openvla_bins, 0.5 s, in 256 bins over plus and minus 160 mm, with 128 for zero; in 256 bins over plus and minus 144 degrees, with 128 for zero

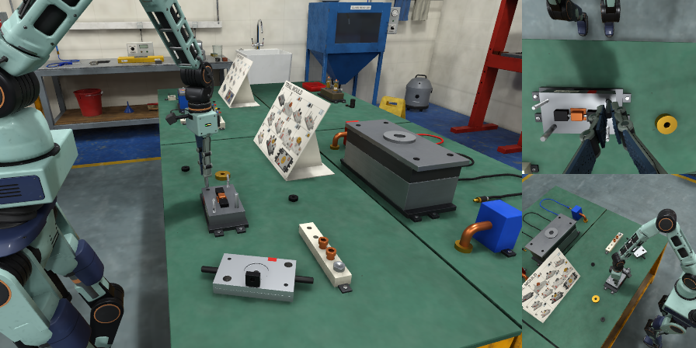R -167 -14 1048, 1 90 44, -53 -37 77, 11. Base. Camera 552, 0 -90 -43

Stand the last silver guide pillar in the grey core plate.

131 134 131 128 128 129 0 128 128 128
